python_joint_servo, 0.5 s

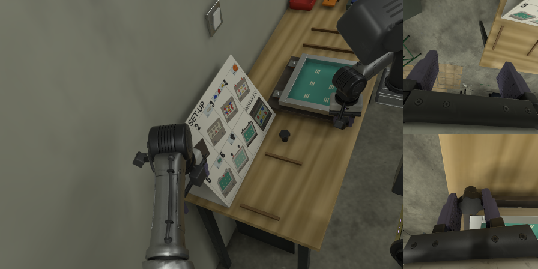R joints 50 87 -77 138 68 -74 -49, 290 -373 76, 0 0 -100, 98 22 0, 35. L joints 101 36 -83 99 101 -101 64, 521 160 341, 0 0 -100, 0 -100 0, 94. Torso joints 320. Base. Camera 169 467 1041, 43 -49 -75, -87 -46 -20
right.servo_j([0.871, 1.514, -1.342, 2.403, 1.188, -1.287, -0.850])
right.gripper.move(0.035)
left.servo_j([1.763, 0.636, -1.456, 1.721, 1.762, -1.771, 1.114])
left.gripper.move(0.094)
torso.move(0.320)
base.move(0.000, 0.000, 0.000)

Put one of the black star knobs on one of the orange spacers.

right.servo_j([1.073, 1.389, -1.263, 2.118, 1.403, -1.464, -0.588])
right.gripper.move(0.026)
left.servo_j([1.767, 0.635, -1.454, 1.719, 1.765, -1.775, 1.113])
torso.move(0.318)
